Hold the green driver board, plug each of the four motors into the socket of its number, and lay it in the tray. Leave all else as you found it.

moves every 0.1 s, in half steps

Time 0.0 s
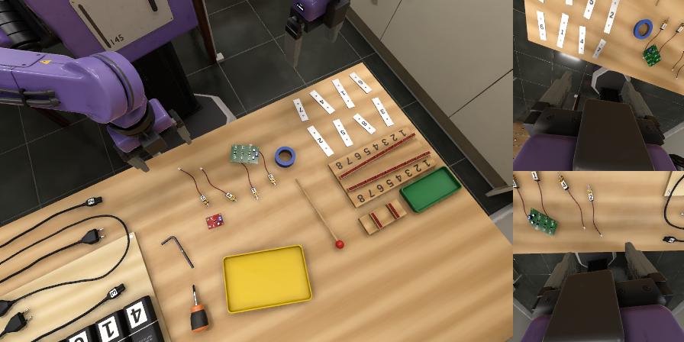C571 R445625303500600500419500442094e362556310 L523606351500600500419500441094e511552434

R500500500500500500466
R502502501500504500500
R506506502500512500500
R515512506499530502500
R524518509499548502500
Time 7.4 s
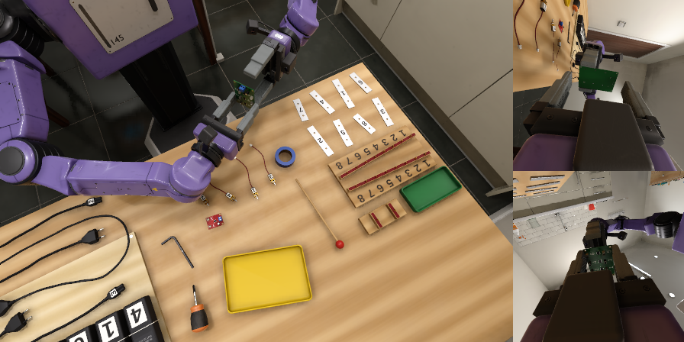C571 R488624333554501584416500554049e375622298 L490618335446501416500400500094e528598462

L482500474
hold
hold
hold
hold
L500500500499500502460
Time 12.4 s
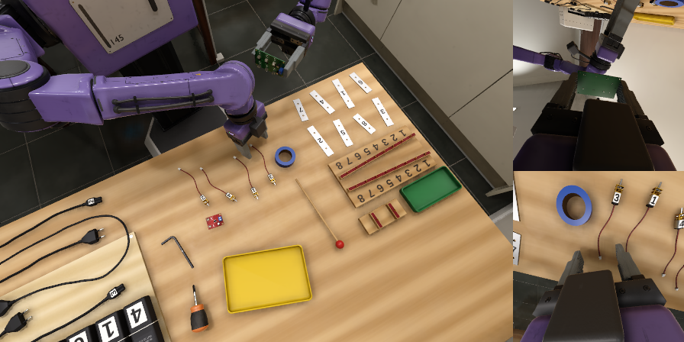C571 R492655320517598487439500420062e402584311 L501618352447500415585500447074e517611481

R500504500500500500460
R500508500500498500460
R500516500500496500460
R500522500500496500487
R500522500500496500500
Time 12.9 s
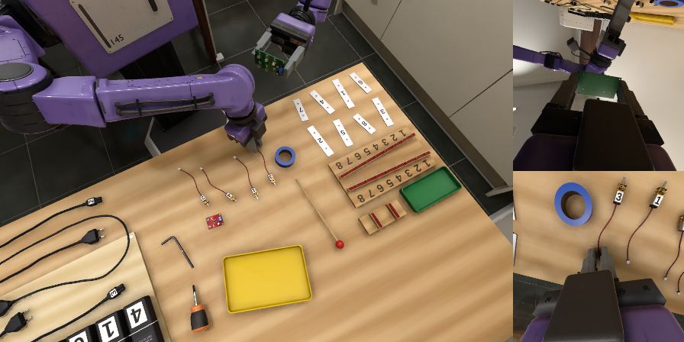C571 R492658320517598488441500419013e403585310 L501618352447500415585500447074e517611481

R500518500
R500508500500498500500
R500504500
hold
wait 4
R500500500500500500487
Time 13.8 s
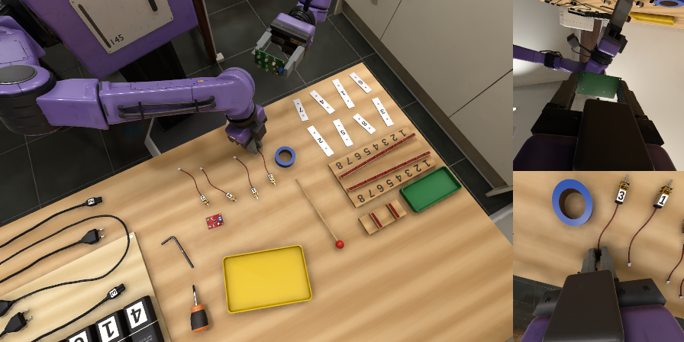C571 R492659320517598488442500419013e403586310 L501618352447500415585500447074e517611481

hold
hold
R500502500
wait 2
R503488499
R507468494
R515432489
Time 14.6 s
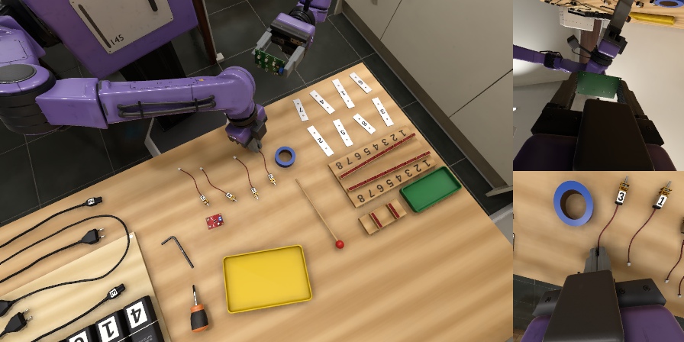C571 R492658320517598488442500419005e403585310 L501618352447500415585500447074e517611481

R521400484
R525376484500502500500
R524364481500508500500
R512368485500526500500
R500378489500546500500
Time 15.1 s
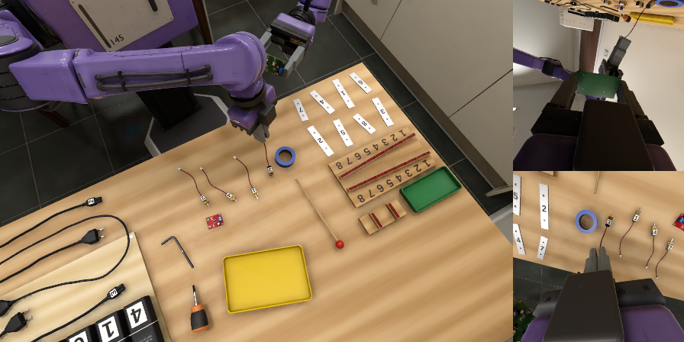C571 R497633316516598487438500422005e404575316 L501618352447500415585500447074e517611481

R485404494500564500500
R477430500500572500500 L498500499
R469454503500576500500 L493500491
R466468504499576502500 L484500475
R462478505499576502500 L470498450
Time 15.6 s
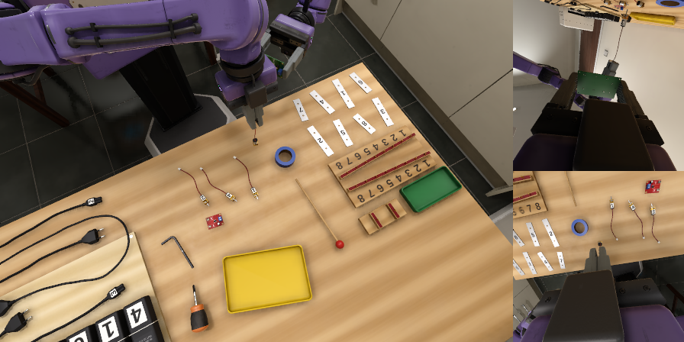C571 R492618316508598481407500462005e404567321 L500618351447500415585500447074e518610480

R461482507499576502500 L456498428
R460486509500576500500 L447500414
R460486509500576500500 L445502413
R463486514500576500500 L453502427
R466488517500574500500 L466502449
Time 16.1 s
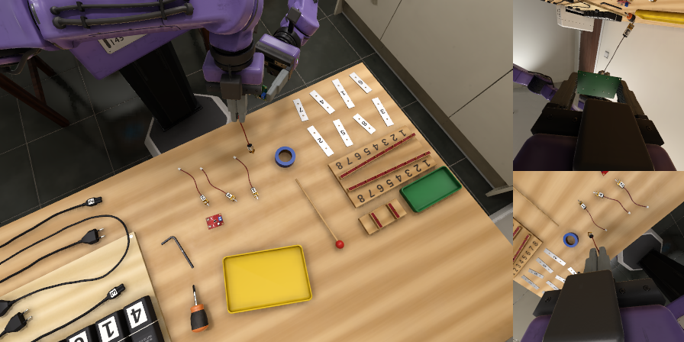C571 R484615318496598480402500518005e402563323 L490618335446500416584500446074e528595462

R478492530500566500500 L480500473
R490498539500554500500
R502502541501534503500
R509504533
hold
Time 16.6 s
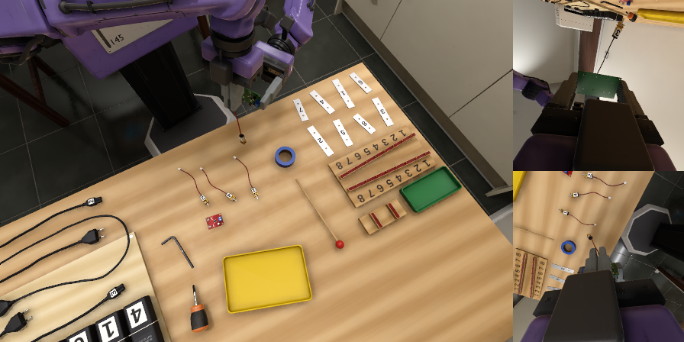C571 R482614325489598482414499551005e405562326 L488618331447500415585500447074e529594458

R504502508 L501500498
R499500502501500498500
hold
R500500500
hold
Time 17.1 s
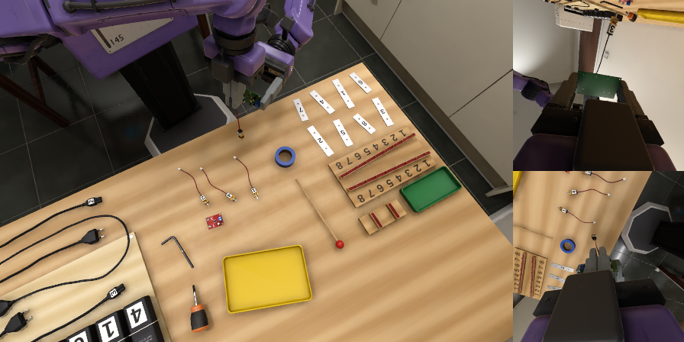C571 R482614326489598483414499551005e405562326 L488618331447500415585500447074e529594457

hold
hold
hold
hold
hold
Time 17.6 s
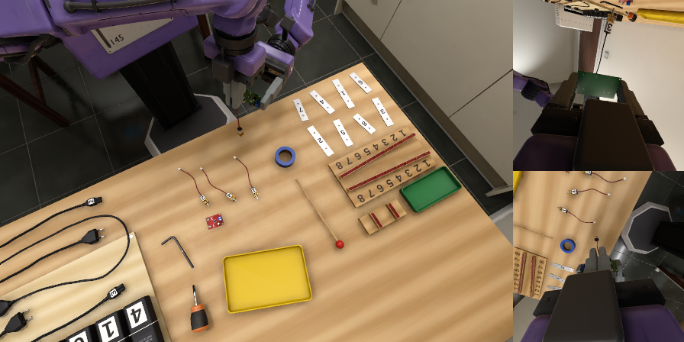C571 R482614326489598483414499551005e405562326 L488618331447500415585500447074e529594457

hold
hold
hold
hold
hold
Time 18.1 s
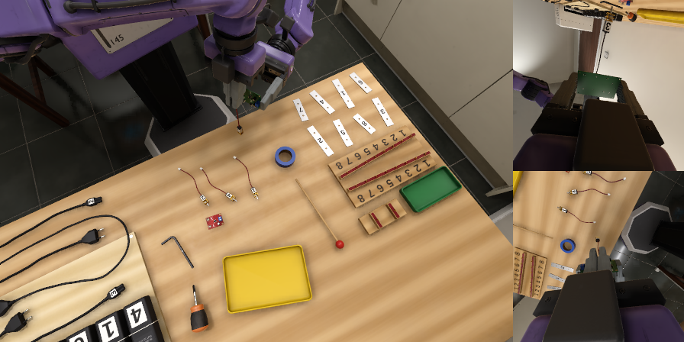C571 R482614326489598483414499551005e405562326 L488618331447500415585500447074e529594457

hold
hold
hold
hold
hold
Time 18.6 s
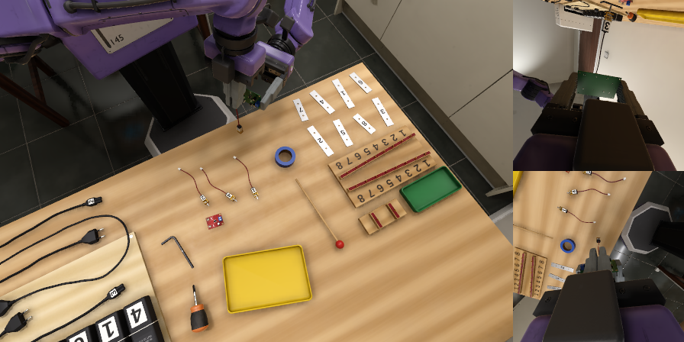C571 R482614326489598483414499551005e405562326 L488618331447500415585500447074e529594457

hold
hold
hold
hold
R503500503500498500500
R504500506501496498500
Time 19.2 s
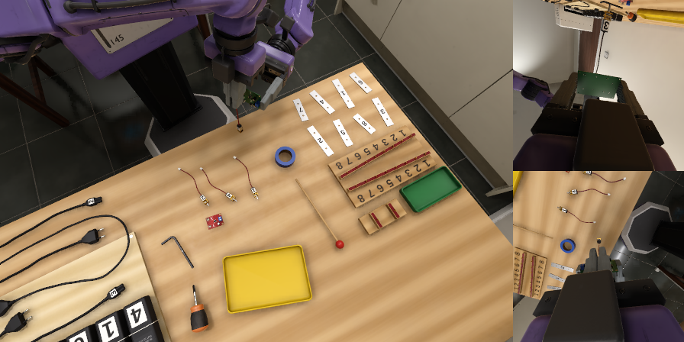C571 R483614326489598483414499551005e405562326 L488618331447500415585500447074e529594457

R505502508
R504500508
R504500508500498500500
R505500510
R508500514
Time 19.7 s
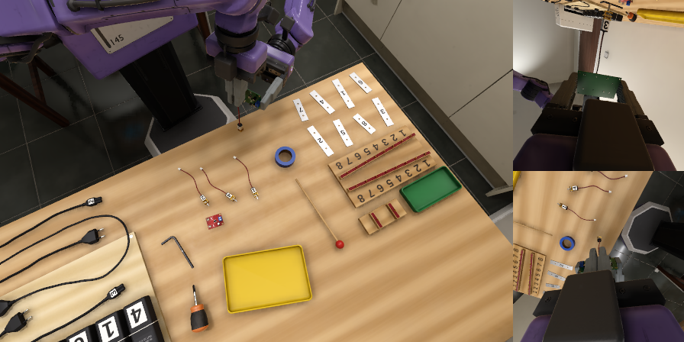C571 R484614327490598483413500549005e406563327 L488618331447500415585500447074e529594457

R509500516
R509500516
R508500518
R507500515
hold
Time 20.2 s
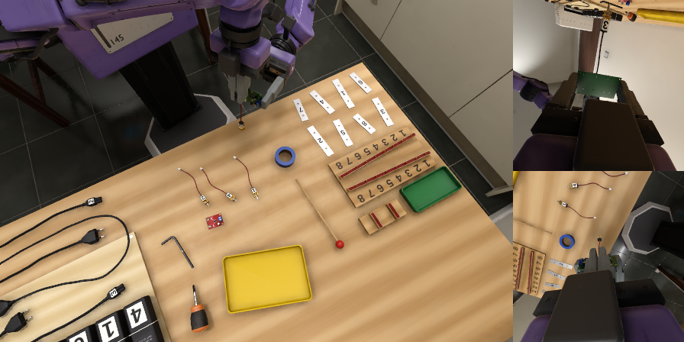C571 R485614329489598482413500550005e407563329 L489618332447500415585500447074e529594458

R500500504
R495500496
R494500493
R492500493
R496500494
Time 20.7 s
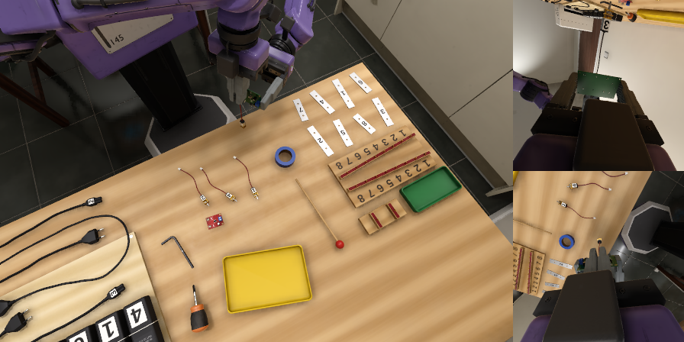C571 R484614328490598483413500549005e406563328 L488618331447500415585500447074e529594457

hold
hold
R499500497498500499510
R499500497498500499507
hold
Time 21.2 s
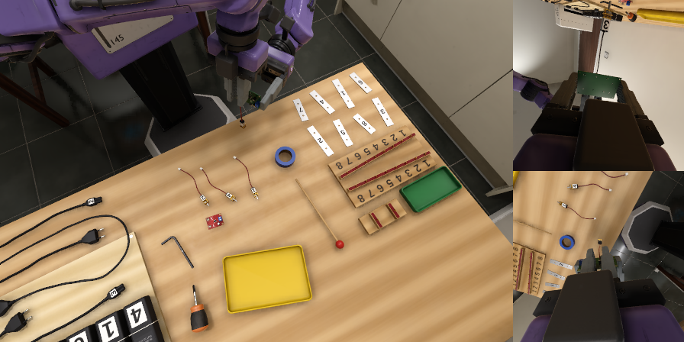C571 R484614328490598483413500549012e406563327 L488618331447500415585500447074e529594457

hold
R499498502
R497492497
R492484488
R476486461500496500500
R463496435500486500500 L499500502
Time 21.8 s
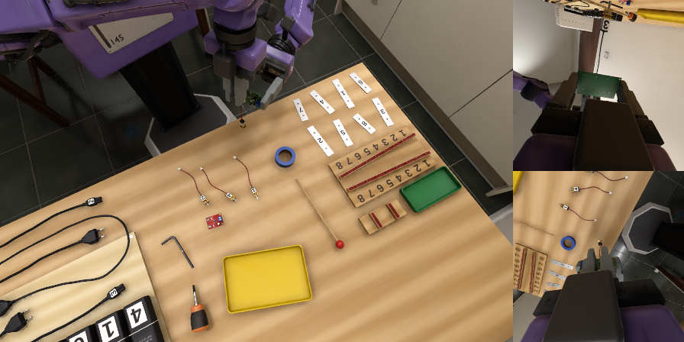C571 R483612326490598482413500549012e404562326 L488618331447500415585500447074e529594457

R464526431500466500500 L504500508
R476552444500444500500e460510453 L510500514
R493572467499430502500 L519498530
R503578482499424502500 L527500542
R507580488500424500500 L524498543
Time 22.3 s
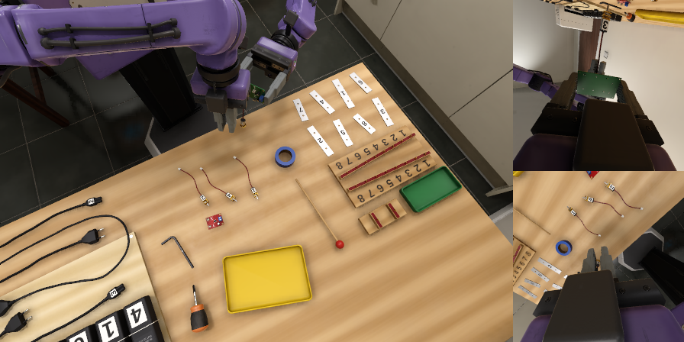C571 R478623315497598480401500513012e396564317 L491618336447500415585500447074e527596463

R507580488500424500500 L518500532
R507580486500424500500 L509500516
R507580488500424500500
R507580488500424500500
R506580489501424498500
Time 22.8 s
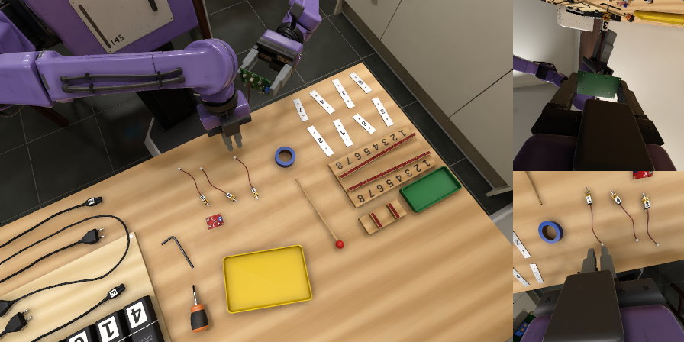C571 R480640312508598481410500457012e394572310 L493618340447500415585500447074e525598468

R505576491501426498500
R505570491501432498500
R505556493500446500500
R502540494498462499500
R501520498498480499500
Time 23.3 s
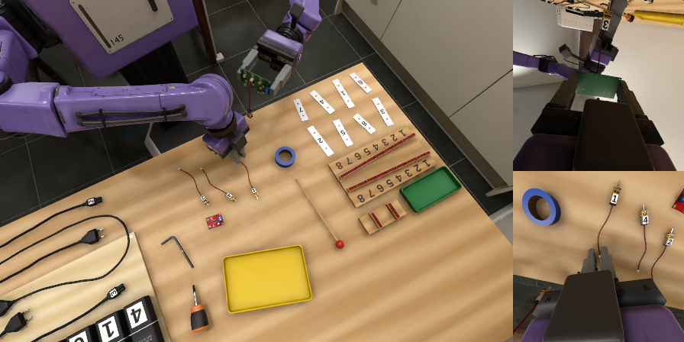C571 R481654311516598487438500421012e392580305 L493618340447500415585500447074e525598468

R500508500
R500502500500498500500
hold
hold
hold
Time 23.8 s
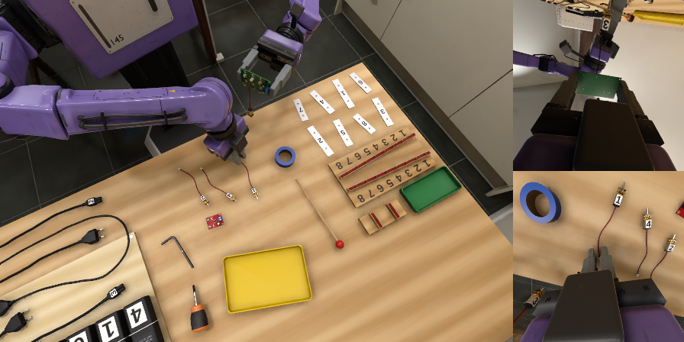C571 R481655311517598488441500419012e391581305 L493618340447500415585500447074e525598468

R500502500
R499508502
R499516502500498500500
R499522504
R499520502
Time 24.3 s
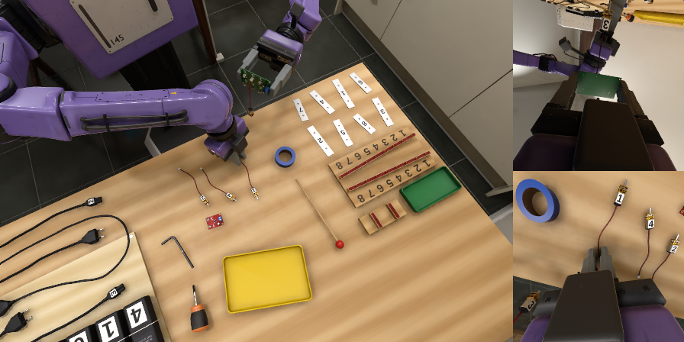C571 R481657311517598488442500419012e392582304 L493618340447500415585500447074e525598468

R499516502
hold
hold
hold
hold
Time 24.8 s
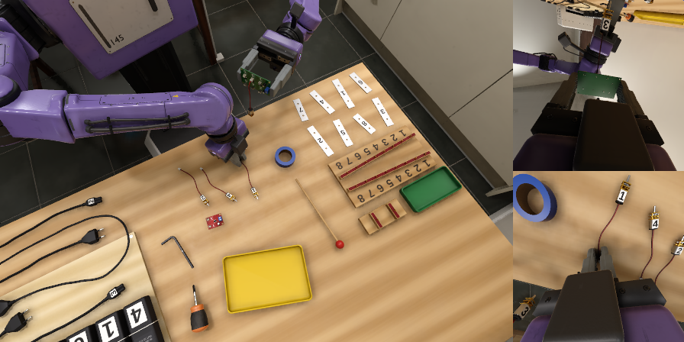C571 R481659311517598488442500419012e392583304 L493618340447500415585500447074e525598468

R500500500500498500496
hold
R500500500500500500497
hold
hold
R500500500500500500504
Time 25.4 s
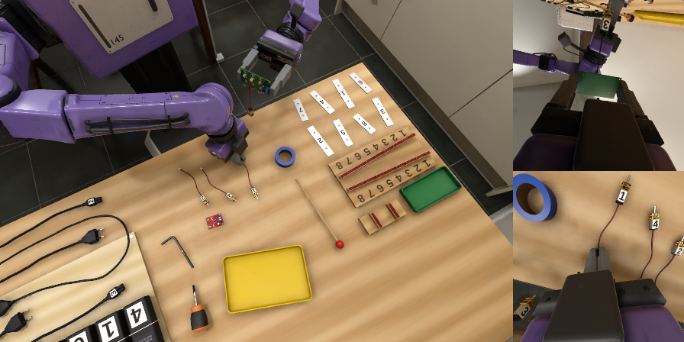C571 R481659311517598488442500418005e392583304 L493618340447500415585500447074e525598468

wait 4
R503484499
R506466496
R514430490
R520402486
R526374482500504500500
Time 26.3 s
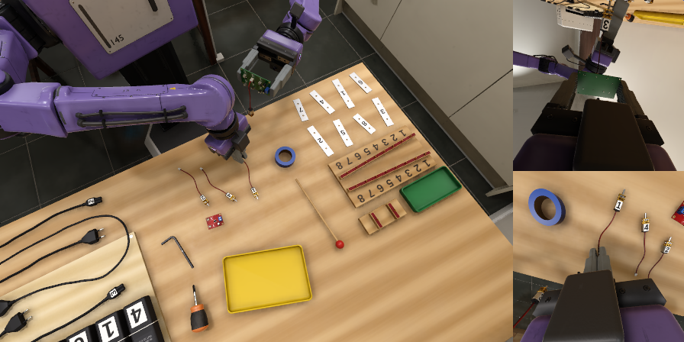C571 R483650310517598488442500418005e392579306 L493618340447500415585500447074e525598468

R528366483500510500500
R524368488500528500500
R517382496500548500500
R507408505500566500500
R498434510500574500500
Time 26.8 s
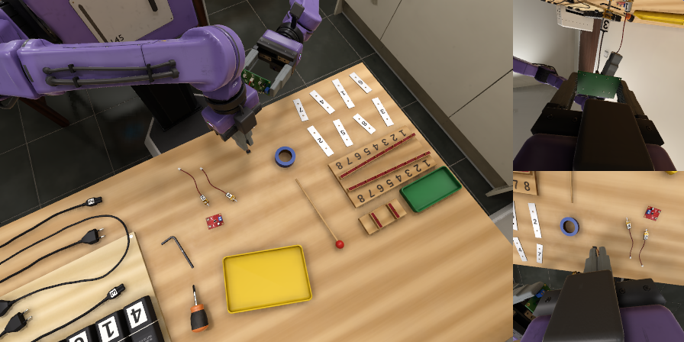C571 R487624308514598484425500434005e396568313 L493618340447500415585500447074e525598468

R494456515500576500500
R492468516500576500500 L498500499
R489478517500576500500 L494500493
R489484519500576500500 L489500485
R488486521500576500500 L481498470
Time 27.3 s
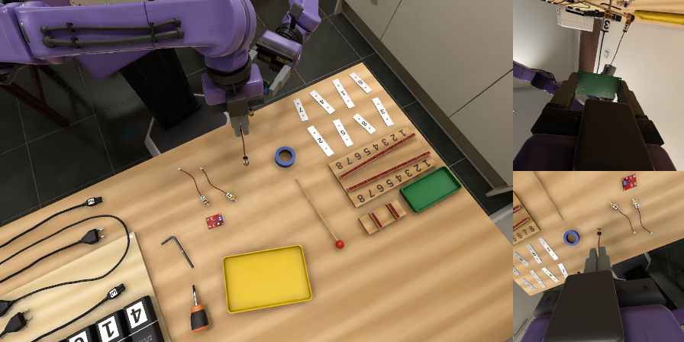C571 R486617311503598480401500485005e400564320 L493618339447500415585500447074e526597466

R488486521500576500500 L475498459
R490488526502576501500 L475500459
R493488529502576501500 L478500468
R500492539500568500500 L487500482
R507496543499556502500
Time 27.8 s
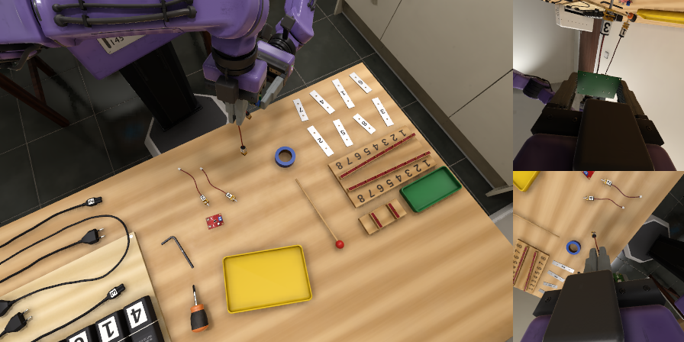C571 R484614317492598482408500540005e405563325 L488618331447500415585500447074e529594458

R512502541499534502500
R513504533500516500500
R510504519
hold
hold
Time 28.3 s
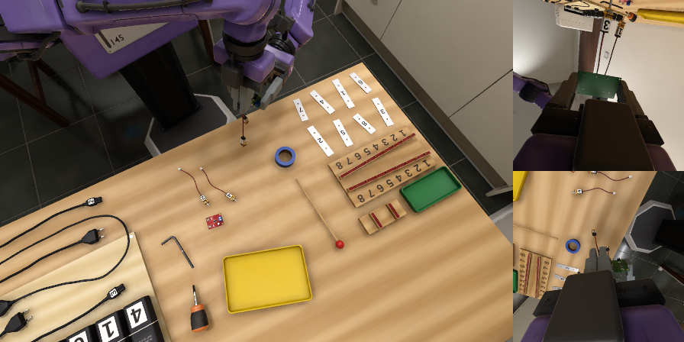C571 R486615323489598483415500553005e409564329 L488618331447500415585500447074e529594457

hold
hold
hold
hold
hold
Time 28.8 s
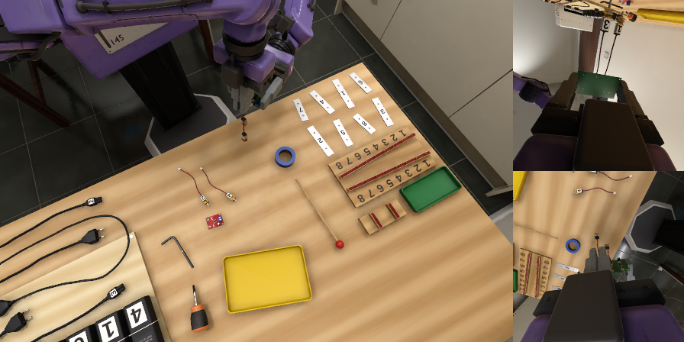C571 R486615323489598483415500553005e408564329 L488618331447500415585500447074e529594457

hold
hold
hold
hold
R502500505
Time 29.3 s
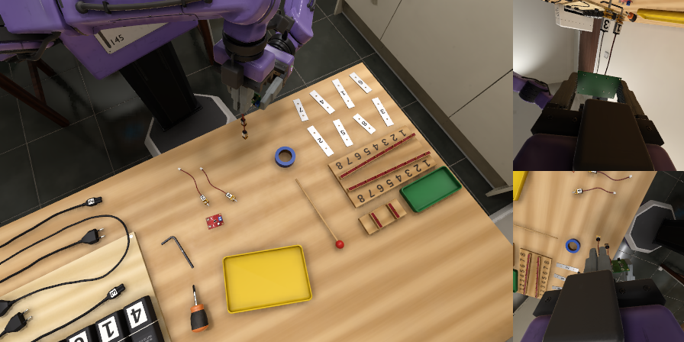C571 R486615323489598483415500553005e408564329 L488618331447500415585500447074e529594457

R505500510500498500500
R507500511
R505500510
R504500508
R505500510
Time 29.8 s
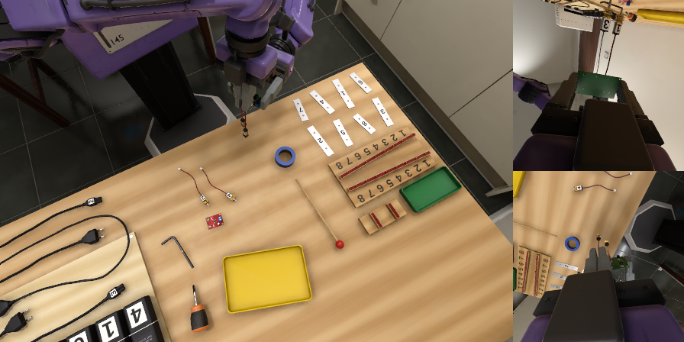C571 R487615325489598483415500552005e409564330 L488618332447500415585500447074e529594457

R506500513
R507500515
R508500518
R510500519
hold
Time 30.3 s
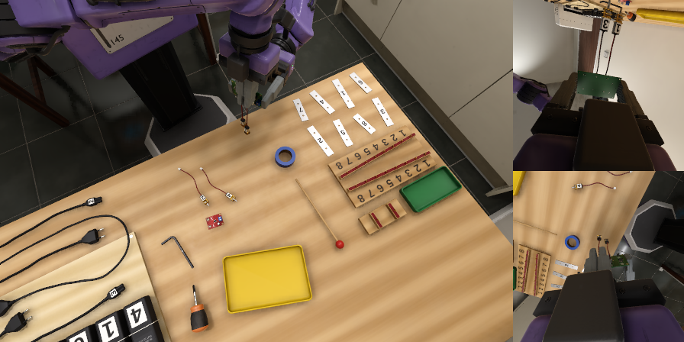C571 R489614326489598482415500553005e411564332 L489618332447500415585500447074e528594458

hold
R499502504
R494502498
R492500493
R492500493
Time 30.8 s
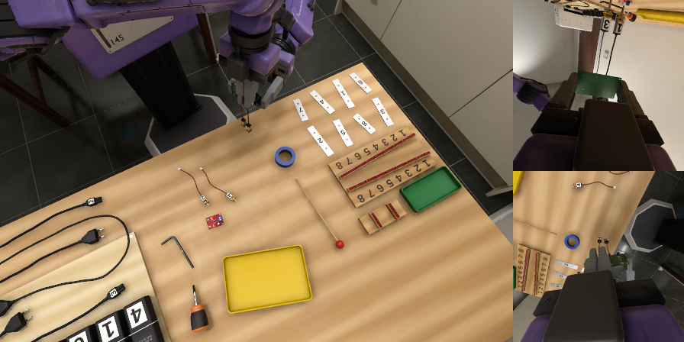C571 R488614326489598482415500552005e410564332 L488618332447500415585500447074e529594458

hold
hold
hold
hold
hold
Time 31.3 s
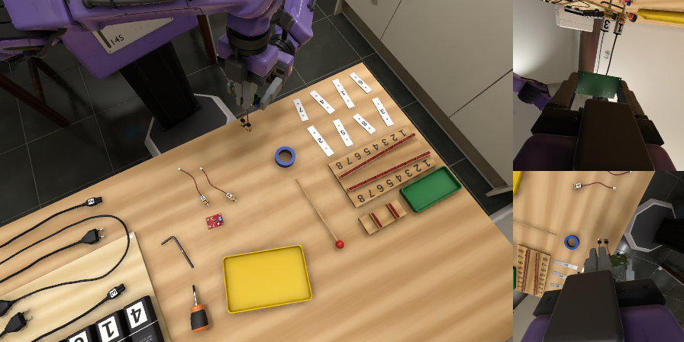C571 R488614326490598483415500552005e410564331 L488618331447500416584500447074e529594457

R499500497500500500510
R499500497500500500507
hold
hold
R500498500
R499492497
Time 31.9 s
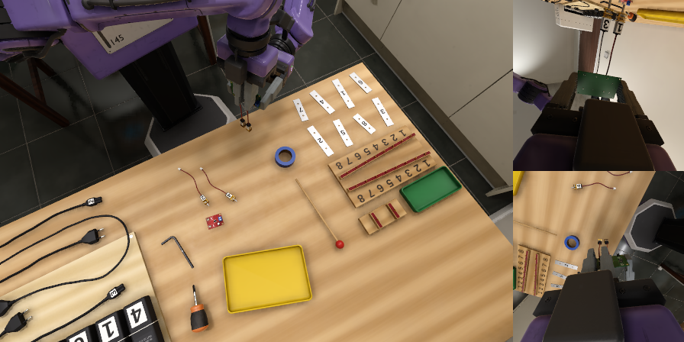C571 R488614325490598483415500552012e410564331 L488618331447500415585500447074e529594457

R490484488
R472482460500496500500
R451492437500488500500 L500500500499500497500
R437512429500468500500 L499500497493500489500
R430534442500448500500 L499500497484500475500
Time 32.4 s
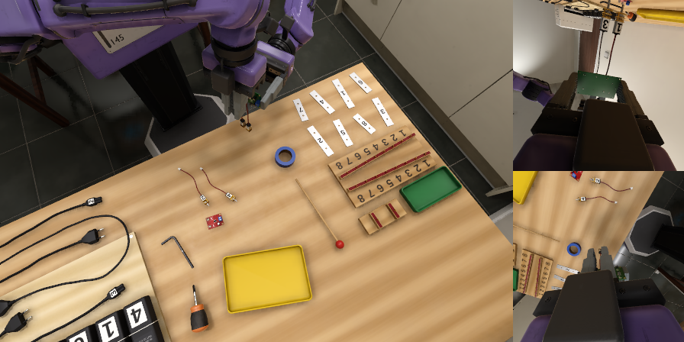C571 R481613317491598482411500547012e402562324 L488618331447500415585498447074e529594457

R431548461500434500500 L498500499471500453500
R436552476499430502500 L499498502457500433500
R439552481499428502500 L499498502447500418500
R441554482499428502500 L500498500442500410500
R441554482500428500500 L500500500441500405500
